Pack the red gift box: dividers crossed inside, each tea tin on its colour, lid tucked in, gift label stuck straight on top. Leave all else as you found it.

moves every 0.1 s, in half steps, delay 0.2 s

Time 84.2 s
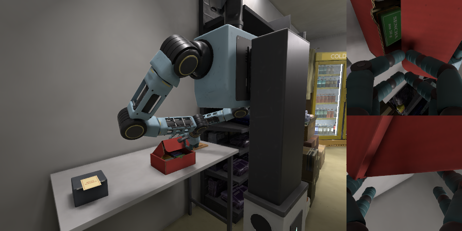C506 R498572499429554454497433426089t519447631i519553631m481553631r481447631e600517488 L521566467486565574458428555001t518510629i519492629m481492629r481508629e464521387

R502508482531484488500t499502501 L506538490t500505502
R500508481533484485500i500501499 L506526490
R499508486524490487500 L505514491
Rt500499500
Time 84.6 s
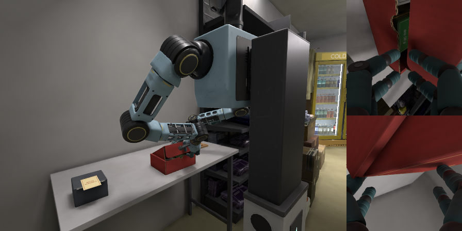C506 R498574497436565459502447415089t519447631i519553631m481553631r481447631e600515490 L522576466486565574458428555011t518514631i519487631m481486631r481514631e466523385

R501504494506498499500
Ri500502500
hold
L501496498t500510501i500494500m500495500r500506501
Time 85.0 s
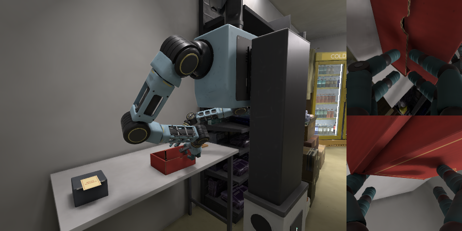C506 R498574496440570462503454411089t518447632i519552631m481553631r481447631e600514491 L522577465486566574457428555011t518514631i519487631m481486631r481514631e466523385

R501504494i500502501 L510488487t500519500i500487500m500488500r500512500
R502504492504498498500 L515480472t501520500r500511500
R501506491508498495500 L500476446502498504500t501518499
R499506490510496492500 L473478425505496508500
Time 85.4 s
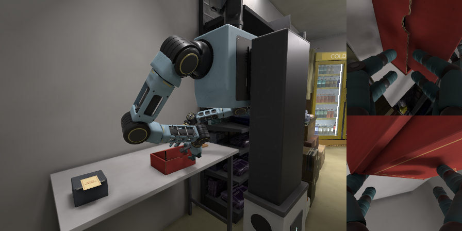C506 R498574496440570462503454411089t518447632i519552631m481553631r481447631e600514491 L523576464486566574457428555027t518522631i519479631m481479631r481521631e467524385

R496506491513496489500i500501500 L439484409507492511500
R496506491516494489500 L415490401508490514500t499494500
R495508490516494489500i500497501 L398492398508488517500t499491501e444456412
R496506491513496489500i500496501 L394494398508488517500t499491501e446446408
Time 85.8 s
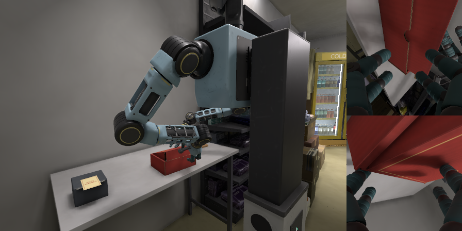C506 R498575495444575464503458409093t518447632i519557631m481553631r481447631e599513492 L518573451481563575459425552046t519536630i519474631m481474631r481526631e463523377

R497504493509498494500 L394494398508488517500e453440408
R499502497i500496501 L393496399509488515500t500498500e461434406
Ri500495501 L394496402509488515500e469428408
L390500404509488515500e478426414
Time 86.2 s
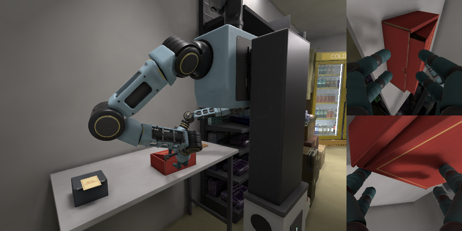C506 R498576494449580467503464407092t518447632i519556631m481553631r481447631e597512493 L499572433470557577464419546037t518527631i519474631m481474631r481526631e453514361

Ri500494501 L389502406508488517500e484424422
L387506409508488514500
Ri500494501 L385508413508490514500
Ri500494501 L383512415506490513500
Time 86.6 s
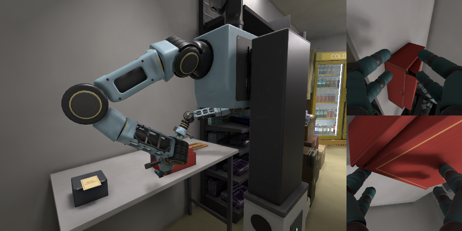C506 R498576494449580467504464407092t518447632i519555631m481553631r481447631e597511493 L479572416460549577468414539036t518526631i519474631m481474631r481526631e448500345

Ri500493501 L384514417506492513500
L383516419504492512500
L381516422505492510500
Ri500493501 L381516422505490510500
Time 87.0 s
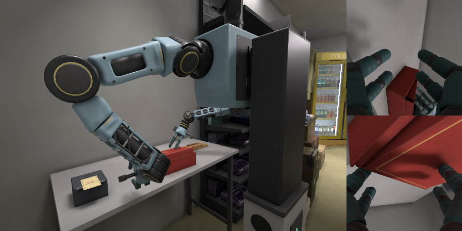C506 R498576494449580467504464407091t518447632i519555631m481553631r481447631e597511493 L458574401453543577473410534036t518526631i519474631m481474631r481526631e448489335

Ri500492501 L384514425505490510500
L392514431505492510500
L414514457504494509500
L440514482
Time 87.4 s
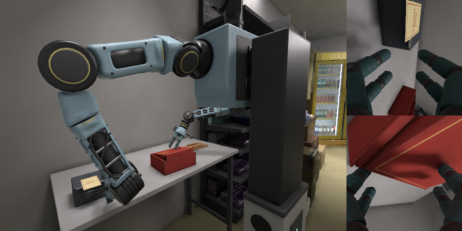C506 R497576494449580467503464407091t518447632i519554631m481553631r481447631e597511493 L437577388447537576477407529036t518526631i519474631m481474631r481526631e449484331

Ri500492501 L468508502501496503500
L488502504
hold
hold
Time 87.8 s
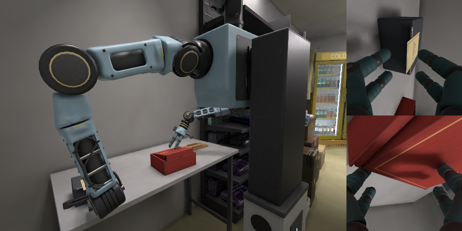C506 R497576494449580467503464407090t518447632i519554631m481553631r481447631e597511493 L426579384444534576479406527036t518526631i519474631m481474631r481526631e449485332

hold
hold
L503500502
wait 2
Ri500492502
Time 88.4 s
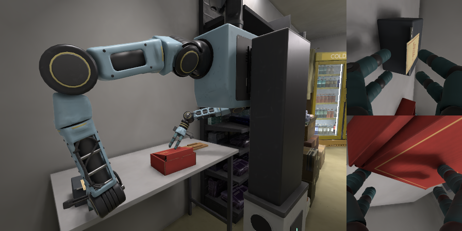C506 R497576494449580467503464407090t518447632i519553631m481553631r481447631e597511493 L426579384444534575479406527036t518526631i519474631m481474631r481526631e449485332

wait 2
R502508489515500488500 L500500504t500489500i500511500m500511500r500489500
R503514480526500473500 L498500508t500497499i500505499m500505499r500496499
R497518477534498464500 L493500512t500496500i500504500m500504500r500497500
R495518485533498462500 L492500514t500495500i500505500m500505500r500496500
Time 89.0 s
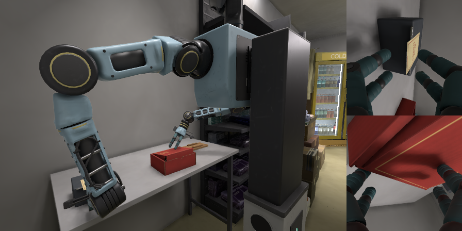C506 R498576493451581469503466406089t518447632i519552631m481553631r481447631e596511493 L426579384444534575479406528032t518524631i519476631m481476631r481524631e449485332

R495512492524500472500i500499500 L491498515t500496500m500504500
R499512497513500487500i500499500 L490498517t500496500i500505500m500504500
R508502502498502508500i500500501 L489498519t500498499i500503499m500503499r500498499
R516486508486502522500i500501501 L490498517t500494498i500507497m500507497r500493497
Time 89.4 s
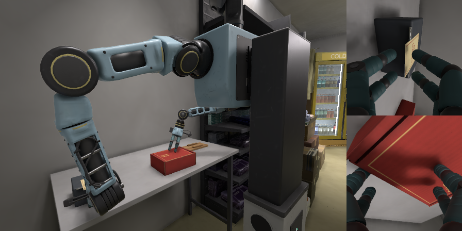C506 R497578491469594483499482402085t518447632i519548631m481553631r481447631e588508494 L425579387444534575479406527018t518517631i519482631m481483631r481518631e449485333

R522466514488502523500 L493498515t500499499i500503499m500502499r500498499
R524452515i500503500 L496498510t500497499i500506498m500505498r500494498
R520462510i500503499 L500498504t500495499i500509497m500508498r500491498
Ri500503499 Lt500494498i500509496m500509497r500491497
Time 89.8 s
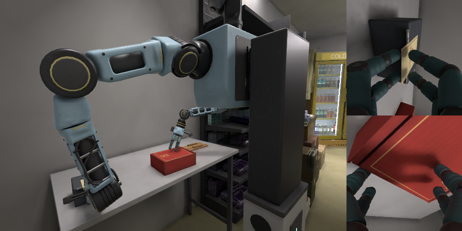C506 R498576492463590479499477403086t518447632i519549632m481553631r481447631e593508495 L422579390444534575479406527009t518513630i519488629m481487629r481513629e448486333

Lt500503502i500494503m500495503r500505503
Lt500506503i500491504m500492504
Li500490504m500490504r500509504
Li500495501m500492502r500504501
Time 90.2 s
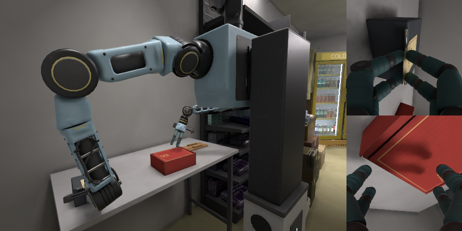C506 R501571493461589478500476403089t518447632i519552631m481553631r481447631e597506496 L422579390444535575479406528004t518512630i519491629m481491629r481510629e448486333

Li500498500m500492502r500501500
R502500501 Lm500495502
R503500502 Lt500500499m500501500
R503500502
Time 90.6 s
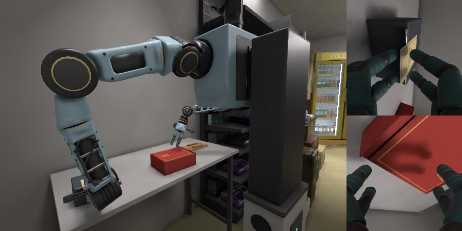C506 R501571494461589478500476403089t518447632i519553631m481553631r481447631e597506496 L422579390444534575479406528015t518515632i519484631m481484631r481516631e448486333

hold
hold
hold
R508486502503498499500t500510500i500488500m500488500r500511500 Lt500496500i500505500m500506500r500495500
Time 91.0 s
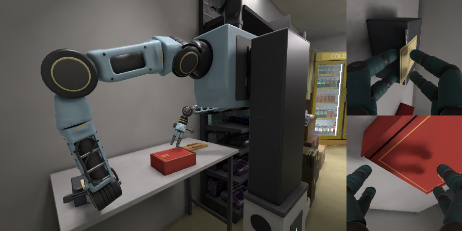C506 R501571494461589478500476403089t518447632i519553631m481553631r481447631e597506496 L422579390444534575479406528014t518515631i519484631m481484631r481515631e448486333

R511474505509492496500
R512468507521480492500t500510500i500488500m500488500r500511500 Lt500496500i500505500m500506500r500495500
R506470509531470488500t500510500i500488500m500488500r500511500 Lt500496500i500505500m500506500r500495500
R503476507538462484500t500511500i500488500m500488500r500511500 Lt500496500i500505500m500506500r500495500
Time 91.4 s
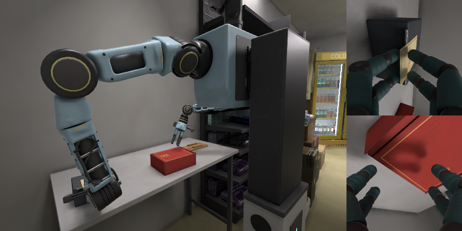C506 R502568495462591480502480402072t518456632i519543631m481544631r481455631e598505497 L422579390444534575479406528007t518512631i519488631m481489631r481512631e448486333

R500478507544458482500t500511500i500488500m500488500r500511500 Lt500496500i500505500r500495500
R500480507544456482500t500512500i500488500m500488500r500512500 Lt500496500i500504500r500499500
R500480507544456482500t500502499i500498499m500498499r500502499 Lt500498499i500504498m500506497r500495498
R501482506544458482500t500506498i500492498m500492498r500508498 Lt500494497i500511494m500513493r500488494
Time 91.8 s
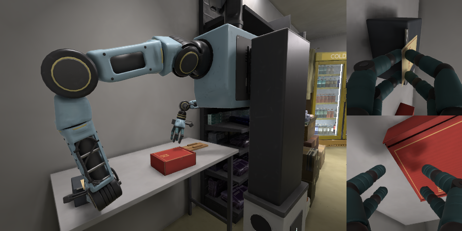C506 R502564496474596495524502403046t518468632i519530631m481531631r481467631e593501499 L422579390444534575479406528000t518508631i519493631m481493632r481508632e448486333

R501482506541460483500t500505500i500496500m500496500r500505500 L502496501t500490494i500517490m500519489r500481490
R502486504532468487500t500505500 L503486499495500497500t500489494i500517490m500519489r500480489
R502490501522478490500t500500501i500499500m500499500r500501500 L502470501490500494500i500516491
R503494499512488496500t500506499i500490498m500490498r500510498 L497450505484500488500
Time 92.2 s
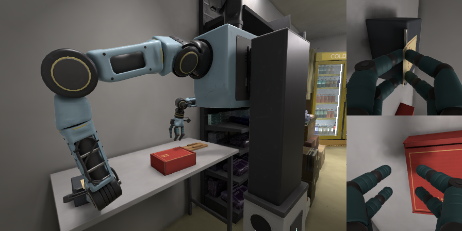C506 R502561498484597517551523417031t518476631i519523631m481524631r481475631e586496500 L422579391444535575479406528000t518507630i519495630m481495631r481507631e448485333

Rt500501500i500500501m500499500r500502500 L494432513479500485500m500518490
Ri500502501m500501501 L500422531474500482500e533418445
Rm500504501r500497501 L517422553474500482500e535436454
L552444576483502485500
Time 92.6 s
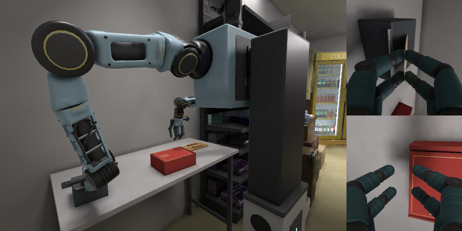C506 R502560498485597521556526421025t518479631i519520631m481520630r481480630e585495500 L421571392447547571472411537000t518507630i519495630m481495631r481507631e450475327

Ri500501500 L586470593
L605494600
R502500501 L612500601500502500500
L614502601
